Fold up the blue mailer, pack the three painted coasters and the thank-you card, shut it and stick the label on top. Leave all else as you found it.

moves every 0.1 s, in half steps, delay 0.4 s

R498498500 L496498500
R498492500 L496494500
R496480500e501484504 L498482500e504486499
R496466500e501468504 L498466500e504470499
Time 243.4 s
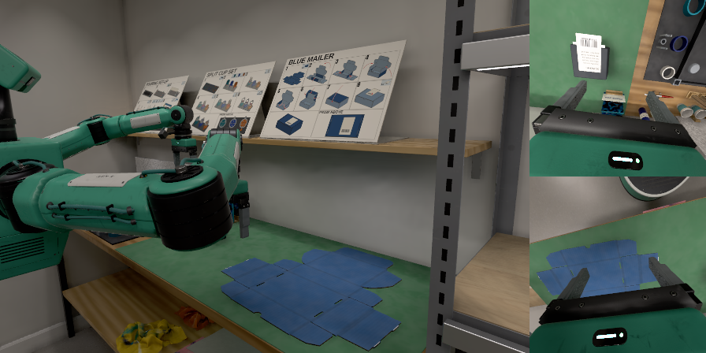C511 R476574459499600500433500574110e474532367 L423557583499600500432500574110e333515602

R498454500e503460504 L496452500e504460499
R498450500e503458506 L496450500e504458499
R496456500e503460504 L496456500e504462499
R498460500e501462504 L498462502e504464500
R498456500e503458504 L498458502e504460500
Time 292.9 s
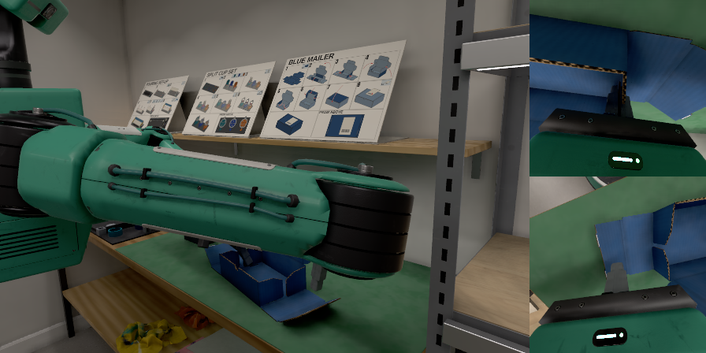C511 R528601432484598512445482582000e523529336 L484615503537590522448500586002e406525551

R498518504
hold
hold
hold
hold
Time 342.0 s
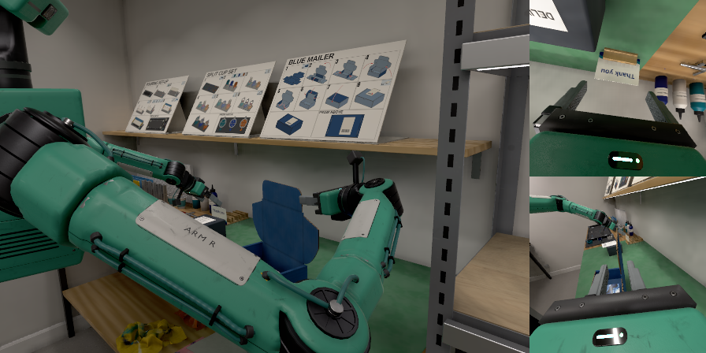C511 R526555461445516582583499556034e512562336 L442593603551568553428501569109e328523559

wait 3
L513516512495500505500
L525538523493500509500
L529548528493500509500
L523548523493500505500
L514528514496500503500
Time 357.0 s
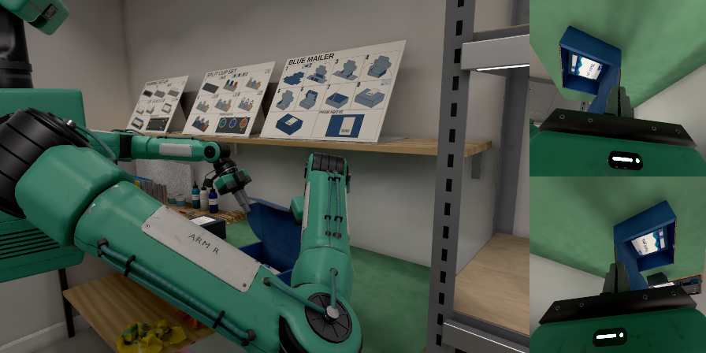C511 R525578456494584554402504482002e510566342 L486578513548584474554495584002e373527562

R472498519504580502500 L508498467494420497500
R474500517506568499500 L506500470497432494500
R474502511511552493500 L501504476502448486500
R474510501516532482500 L491510477511466477500
R471518490524514469500 L479520477520484466500e499532488
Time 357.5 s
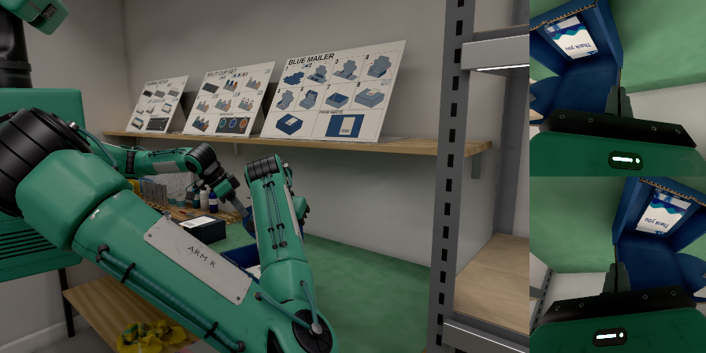C511 R517579457534583545418502557002e505576351 L484578505554583514478498598002e384544556

R468528482527502459500 L472528478527496457500e479536493
R468534480530500451500 L468536480532500452500e469546490
R470538482530500453500 L470538480532500454500e474550485
R476540485527498457500 L476538483527500457500e480548481
R481536488525498461500 L484534486525500463500e486540482
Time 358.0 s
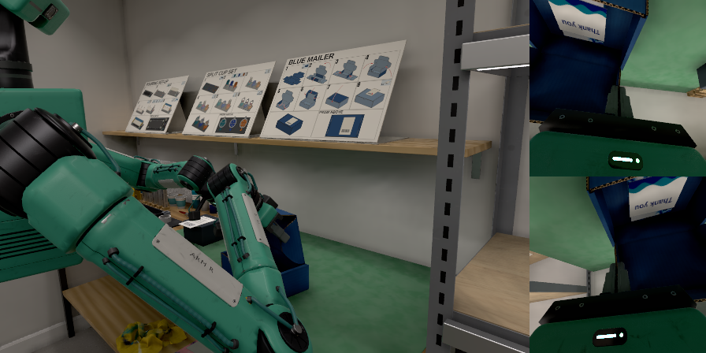C511 R510581459560571537449499586002e498584360 L483581499557571542440501580002e396553548

R487528492518498470500 L487526490520502472500e492528485
R491520495512500481500 L491516493512502481500
hold
R496502500
L500496498500500500500
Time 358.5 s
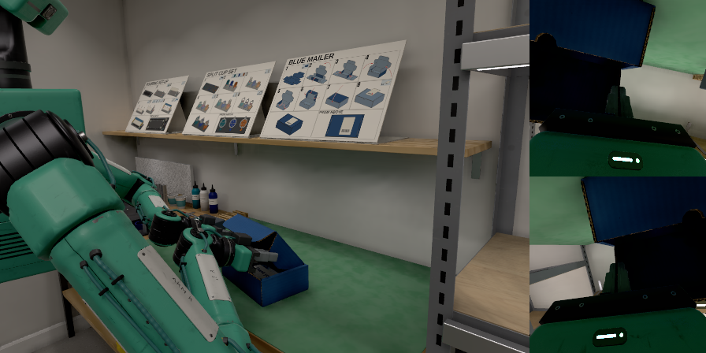C511 R504591455581529551448496585002e488591341 L477591495578529556441504580002e390565544

hold
hold
L500498498502500500516
hold
hold
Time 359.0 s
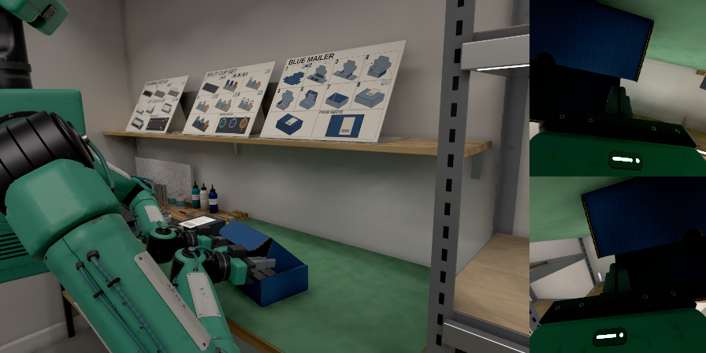C511 R503593454583519552448496585002e486592338 L476593494580519557441504581002e389568543

L498498500
L481494492498502502500
L449484474496502503500e486504502
L430478479485506510500e463490520
L436478516465516522500e418448558
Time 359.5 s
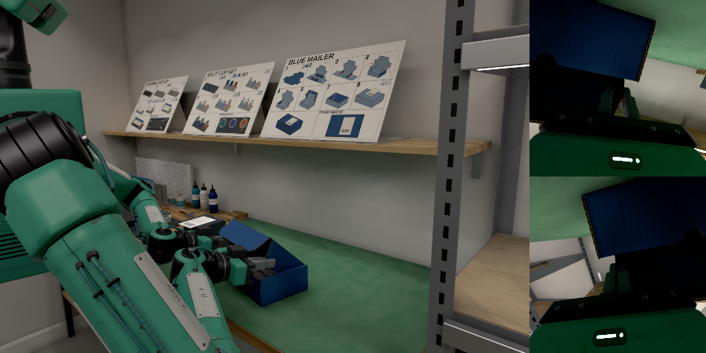C511 R503593454583519552448496585002e486592338 L476593494580519557441504581018e389568542

L452478543450524532540e389406581
L471476539443526537540e394386576
L491472523443526537539e415386556
L512468516447524534500e443396539
L524466517450524532500
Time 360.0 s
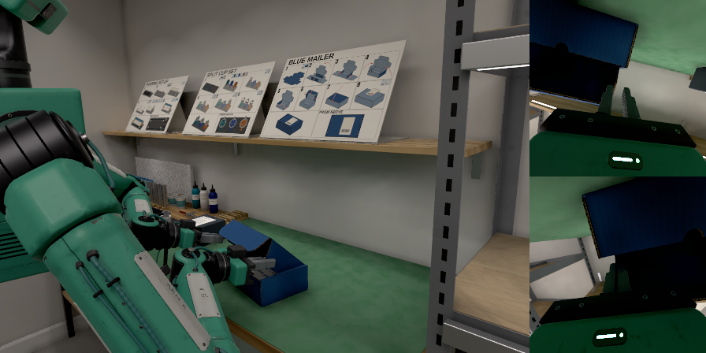C511 R503593454583519552448496585002e486592338 L464590492581533549446510583018e380564548

L532468520452522530500
L536470523454520529500
L544480518452520530500e520468504
L557494509450522532500e549506496
L561510493452522528500
